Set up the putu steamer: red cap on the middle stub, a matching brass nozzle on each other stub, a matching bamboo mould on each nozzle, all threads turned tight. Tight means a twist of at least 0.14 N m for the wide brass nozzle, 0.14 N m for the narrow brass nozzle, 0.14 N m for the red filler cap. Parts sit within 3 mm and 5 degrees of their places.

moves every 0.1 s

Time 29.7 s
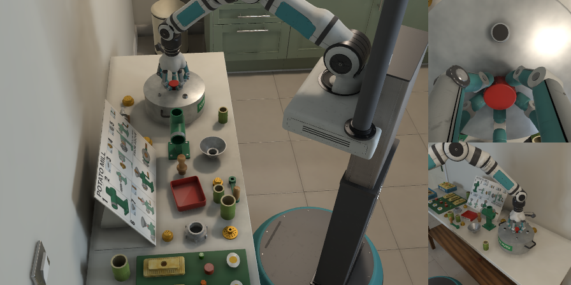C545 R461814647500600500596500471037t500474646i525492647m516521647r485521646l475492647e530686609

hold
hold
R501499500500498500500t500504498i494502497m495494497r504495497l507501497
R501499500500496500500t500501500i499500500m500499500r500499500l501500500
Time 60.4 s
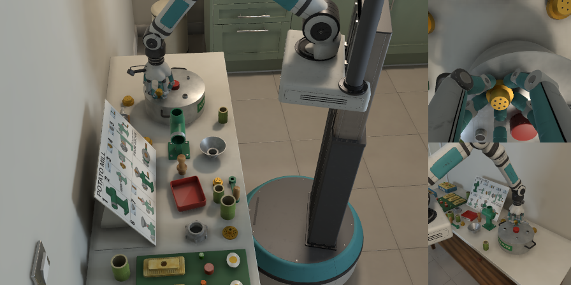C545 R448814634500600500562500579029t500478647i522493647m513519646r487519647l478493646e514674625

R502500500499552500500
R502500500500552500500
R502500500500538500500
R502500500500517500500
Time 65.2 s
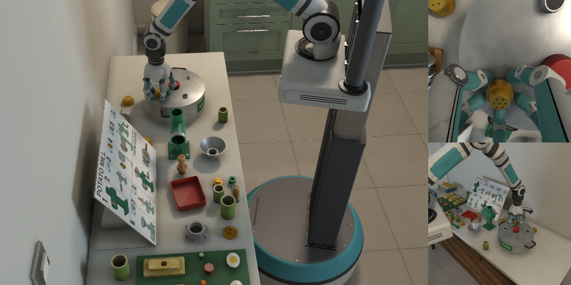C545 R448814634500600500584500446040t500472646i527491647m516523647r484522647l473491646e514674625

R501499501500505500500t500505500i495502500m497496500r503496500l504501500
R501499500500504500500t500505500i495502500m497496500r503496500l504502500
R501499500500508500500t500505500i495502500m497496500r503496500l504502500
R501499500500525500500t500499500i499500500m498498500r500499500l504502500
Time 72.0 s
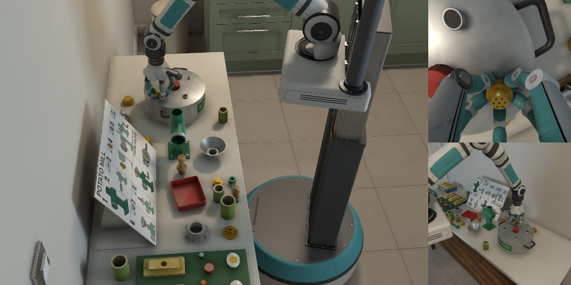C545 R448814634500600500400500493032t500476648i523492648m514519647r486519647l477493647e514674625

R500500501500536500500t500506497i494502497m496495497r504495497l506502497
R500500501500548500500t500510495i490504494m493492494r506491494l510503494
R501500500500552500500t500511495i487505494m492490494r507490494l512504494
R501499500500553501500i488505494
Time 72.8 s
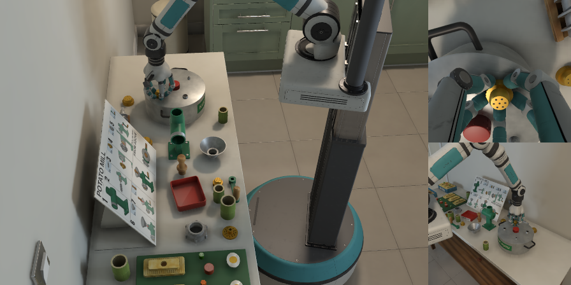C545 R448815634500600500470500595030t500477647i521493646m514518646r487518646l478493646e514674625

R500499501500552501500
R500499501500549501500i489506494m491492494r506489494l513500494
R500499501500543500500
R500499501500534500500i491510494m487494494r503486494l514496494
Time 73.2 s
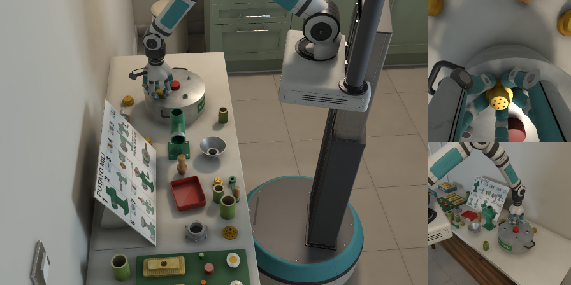C545 R448815634500600500548500588029t500478646i520490646m516516646r489520646l477497646e514675625

R500499500500525501500r502486494l515495494
R501499500500516501500i492513495m486495494r500485494l516491494
Ri493514495r498483494l515494494
R502499501t500508496m485495494r497482494l514499494
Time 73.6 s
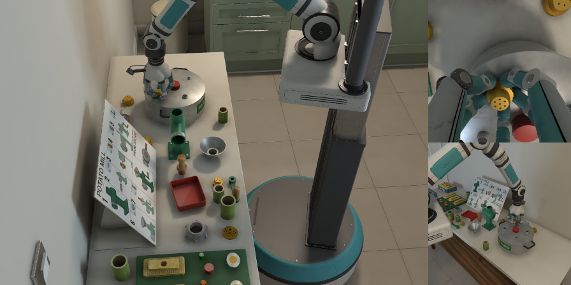C545 R447815634500600500567500574030t500478646i519489646m516516646r492522646l479491646e514674625

hold
Ri493511495m487494494r499484494l513501494
R502499500500499500500t500504499i496505498m494497498r501493498l506501498
R502499500500496500500t500499500i499500500m501500500r501500500l500500501
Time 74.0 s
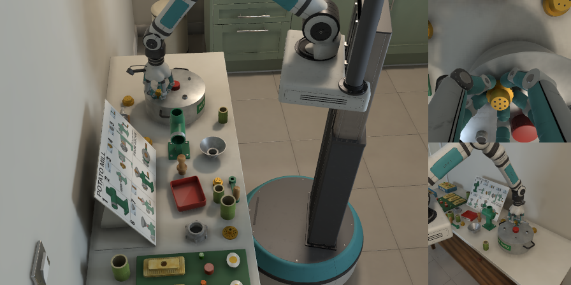C545 R447815634500600500567500574029t500478646i519489646m516517646r491522646l479491646e514674625

R502498500500493500500i501500500r500501500l499500500
R501498501500492500500m500500499r499500500
R501491501500494500500t500499499i501500499m500500499r499500499l499500499
R500480501i501500499m500501499r499501499l498500499
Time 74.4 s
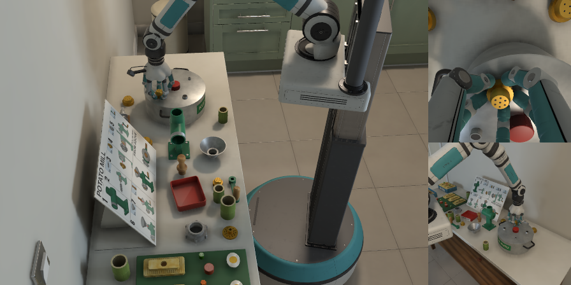C545 R448813634500600500558500581033t500476646i521488647m517518647r491523647l478491646e514673625

R495473504500491500500t500495500i505499500m503504500r496504500l495499500
R487475508500478500500t500491500i509499500m504508500r492505500l491498500
R482483511499465500500t500489501i512499501m504510501r490506501l489498501
R481492512500456500500t500489500i513499500m505511500r490507500l488497500
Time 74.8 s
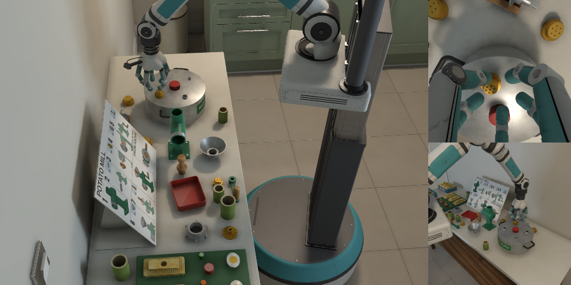C545 R443803636500600500531500595048t500468646i529488646m520525646r484527646l470489646e516671625

R481498512500452500500t500490500i512499500m505510500r491507500l489498500
R482500511500450500500t500493500
R483502511500450500500
R482503511500450501500
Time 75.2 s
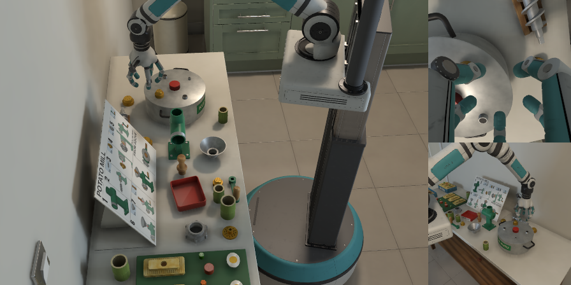C545 R434804641500600500458500591068t500458646i540487646m525534646r475534646l460487646e513677628

R482505511500450501500
R483506510500450500500
R483507510500450500500
R484508510500450501500
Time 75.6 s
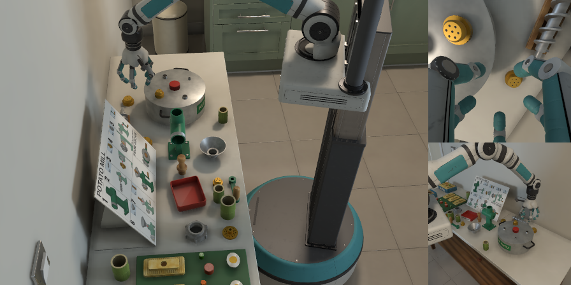C545 R427806645500600500411500546069t500458647i541487646m525534646r475534646l460487646e508686630

R484510510500450501500
R483513511500453500500
R482520511501460500500
R482533511500477501500
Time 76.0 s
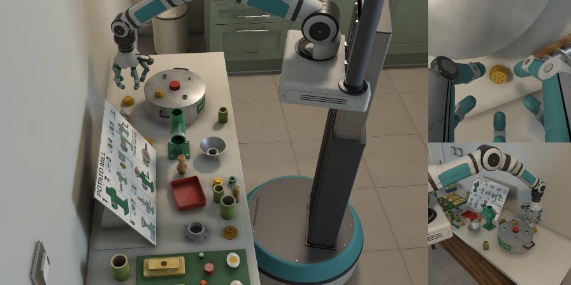C545 R419812649501600500403500476069t500458647i541487646m525534646r475534646l460487646e504699632

R484541510
R490538506500499501500
R497528502
R501514500
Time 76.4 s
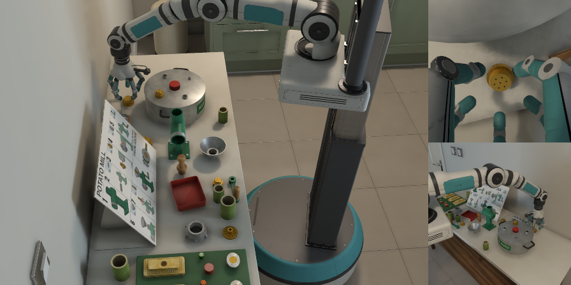C545 R413828652500600499407500463069t500458647i541487646m525534646r475534646l460487646e501718634

hold
hold
hold
R500506500t500502500i499501500m499499500r501499500l501500500
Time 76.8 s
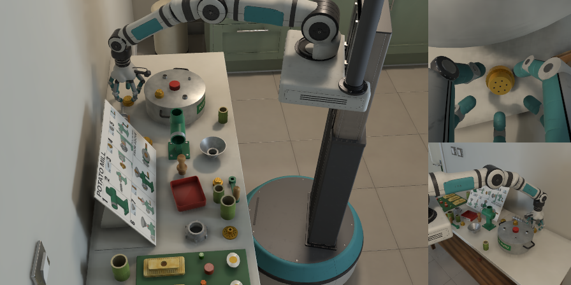C545 R413830652500600500407500463069t500458647i541487646m525534646r475534646l460487646e501719634

R499513500t500504500i496502500m497496500r503497500l504501500
R500518500t500504500
R500517500t500503499i496501499m497497499r502497499l504501499
R502512500t500501500i499500500m499500500r500499500l500500501
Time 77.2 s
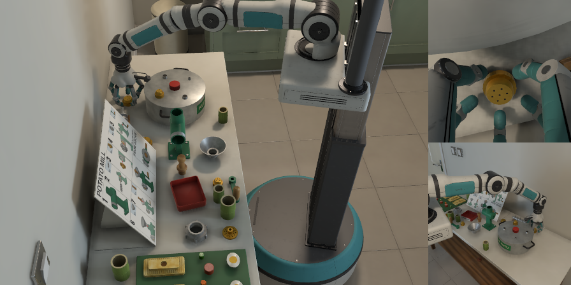C545 R412837652500600500407500463061t500462646i537488646m523531646r478532646l463488646e501728633

R502507500t500501500i498500500m499499500r501499500l501500500
Rt500504499i494502499m497495499r504495499l506502499
Rt500501500i499500500m500499500r500499500l502500500
Rt500499501i501500501m501501501r499501501l500500501
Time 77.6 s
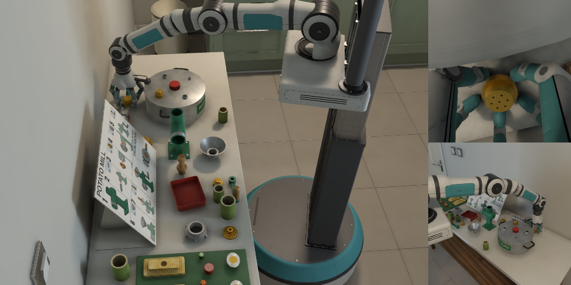C545 R412840652500600500407500463055t500464646i533489646m521528646r480529646l466489646e501730633

Ri503499501
Rt500501500i500500501m500500501r500500501l501500500
Rt500505500i495501500m497496500r503496500l505502500
hold
Rt500505500i495502500m497495500r503495500l505502500
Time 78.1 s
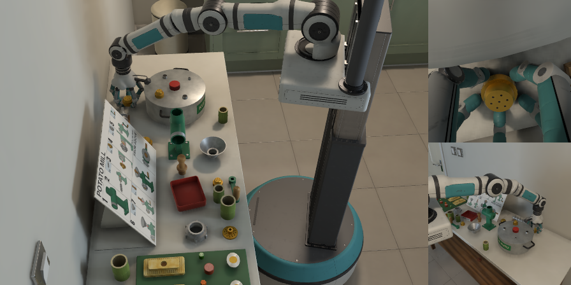C545 R412839652500600500407500463052t500466647i532489647m520528647r480528647l468490647e501730633

Rt500505500i495502500m497496500r503496500l505502500
Rt500505500i495502500m497496500r503496500l505502500
Rt500500499i495502500m497496500r503496500l505502500
Rt500499500i499500500m499499500r503496500l501500500
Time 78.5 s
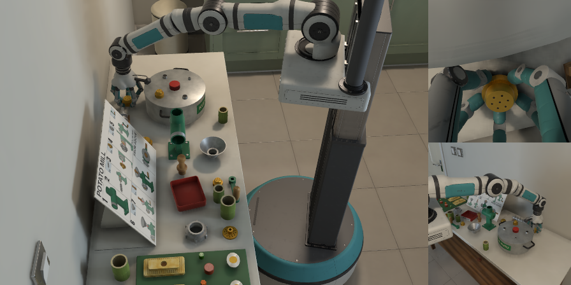C545 R412839652500600500407500463044t500469647i529491648m518524647r483523647l472491647e501730633

Rt500503499i496501499m498497499r502498499l504501499
Rt500508498i492503496m495493496r504494496l508502496
R502498501t500510497i488504495m493490495r506491495l512504495
R501487501
R502471501
R504454501r506492496
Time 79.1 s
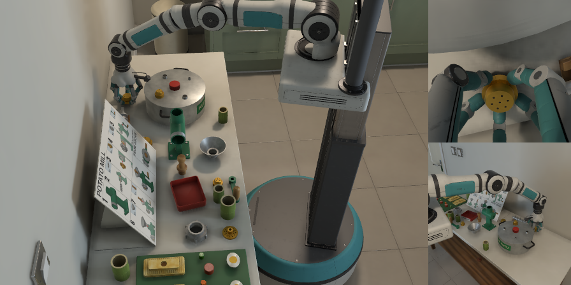C545 R412836652500600500407500463041t500471647i528491647m517523647r484522646l473492647e501723633

R509444502500499500500
R517444505500492499500
R523452507500482499500
R525464507500467500500
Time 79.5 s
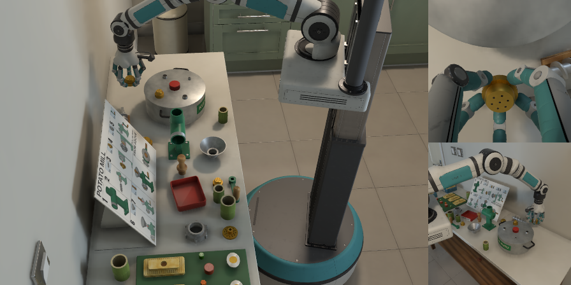C545 R418812654500600500413500451041t500471647i528491647m517523647r484523646l473492647e505697634

R524474507500455500500
R524480507500450499500
R525483507500450499500
R526485508500451500500
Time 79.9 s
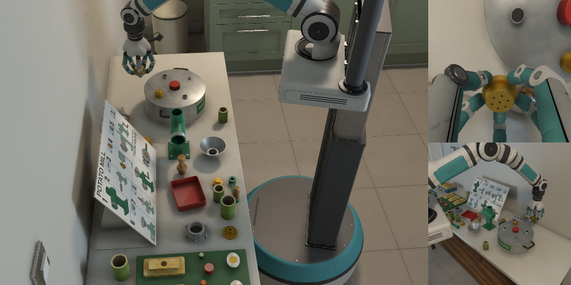C545 R429803657500600500466500406041t500471647i528491647m517523647r484523646l473492647e511683635

R527486508500451500500
R527486508500451500500
R527487507501451500500
R527487508501451500500
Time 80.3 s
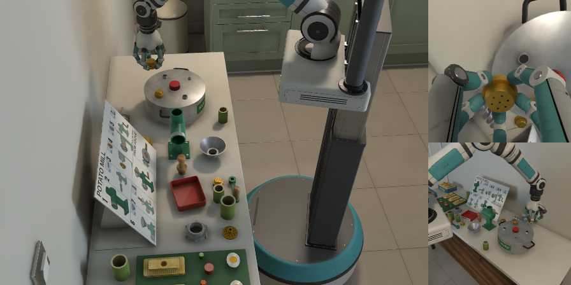C545 R440797660499600500538500407041t500471647i528491647m517523647r484523646l473492647e518672636

R527487507500452499500
R525488507500455499500
R517492505500471500500
R507496502500489500500
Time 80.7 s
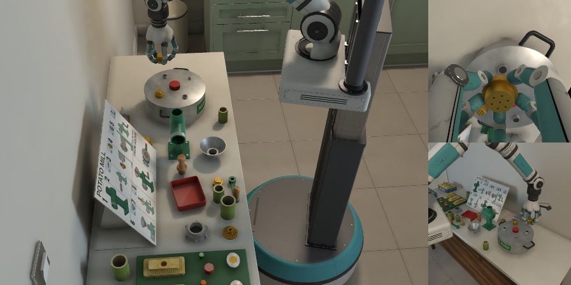C545 R450793663500600500584500446041t500471647i528491647m517523647r484523646l473492647e524665637

hold
hold
R501499500
Ri489505495m493491495
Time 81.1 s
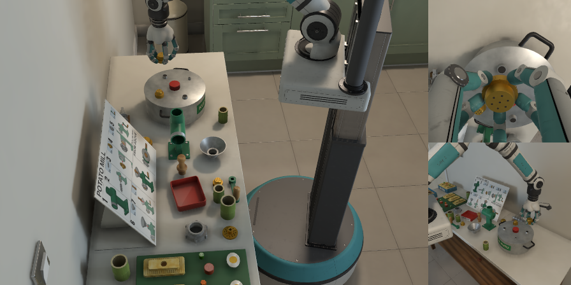C545 R450793663500600500585500447041t500471647i528491647m517523647r484523646l473492647e524665637

hold
R502499499
hold
hold
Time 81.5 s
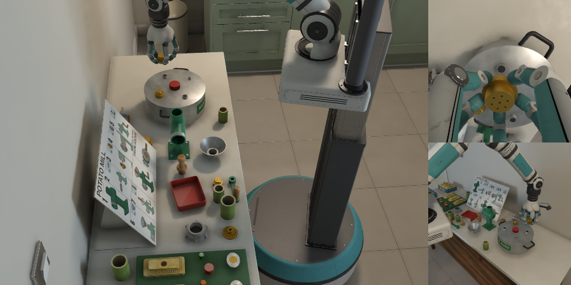C545 R450793662500600500585500447041t500471647i528492647m516524647r483522646l473492647e524665637

hold
R502506501
R503514501
R503524500
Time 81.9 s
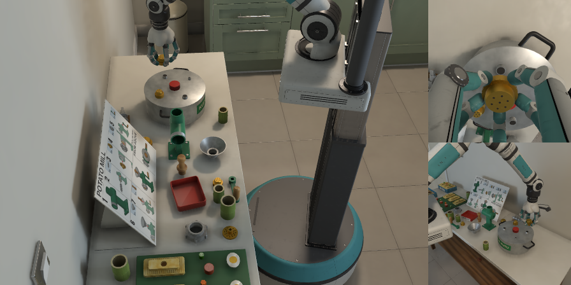C545 R450796663500600500585500447041t500471647i528492647m516524647r483522646l473492647e523666637

R503530500
R502529500t500508496i490504496m494491496r507493496
R502523500
R502515500
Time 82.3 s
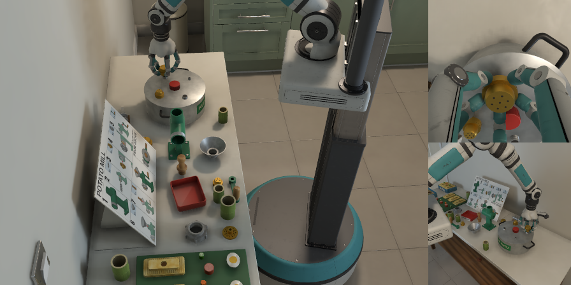C545 R451809662500600500585500447041t500471646i528492647m517524647r484523646l473492647e518673639

R502510500
R501506500500502500500
R501504500500506500500
R501503500500513500500
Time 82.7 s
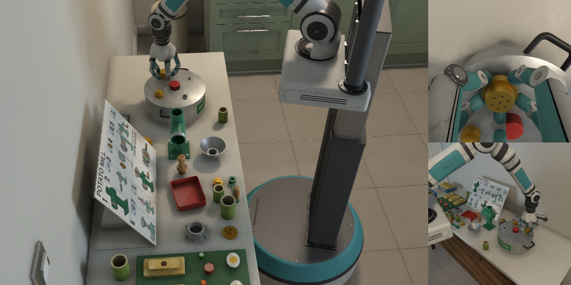C545 R451813662500600500583500444041t500472646i528492647m517524647r484523646l473492647e517675639

R501502500500520500500
R501501500500534500500
R501501500500546500500
R501501500500552500500
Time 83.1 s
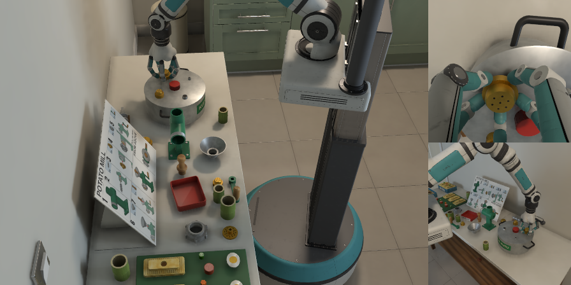C545 R451813662500600500547500412041t500472646i528492647m517524647r484523646l473492647e517676639

R501501500500553500500
R501501500500553500500
R501501500500553500500
R501501500500553500500t500508497m493492496r505492497
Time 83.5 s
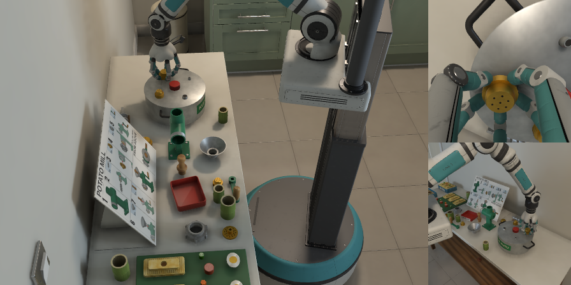C545 R451813663500600500471500404041t500471646i528491647m517524647r484523646l473492647e516676640

R501501500500553500500
R501501500500553500500
R501501500500553500500
R501501500500553501500i490505496m492491496
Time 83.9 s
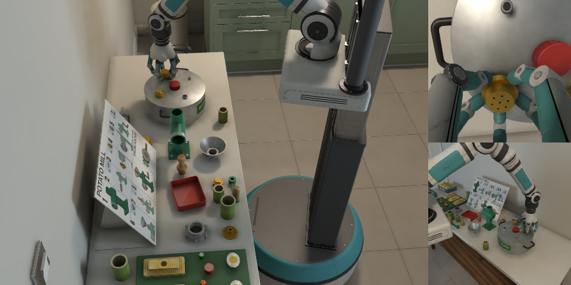C545 R451813663500600500416500445041t500471646i528491647m517524647r484523646l473492647e516676640

R501501500500553501500
R501501500500553500500
R501501500500553500500
R501501500500553500500
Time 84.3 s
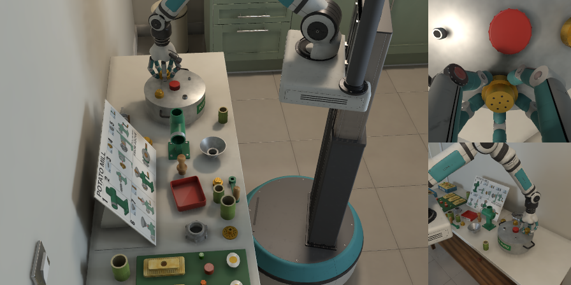C545 R451813663500600500405500531041t500471646i528492647m516524647r484523647l473492647e517676640

R501501500499553500500
R501500500499552500500
R501500500500553500500
R501501500500553500500
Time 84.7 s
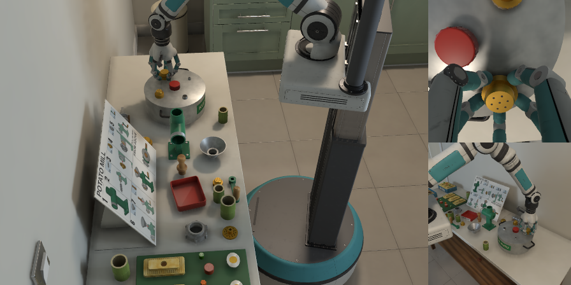C545 R451813663500600500455500589041t500471646i528492647m516524647r483522647l473492647e517676640

R501500500500553500500
R501500500500553500500
R501500500500553500500
R501500500500553501500m494491496r506494497l511504496
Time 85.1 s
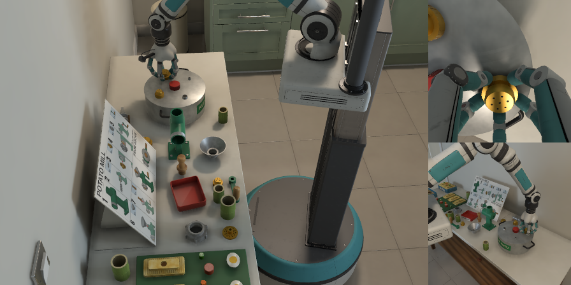C545 R451813663500600500532500595041t500471646i528492647m516524647r483523647l473492647e517676640

R501500500500552501500
R501500500500552500500
R501500500500553500500r506493496l511504495
R501500500500553500500
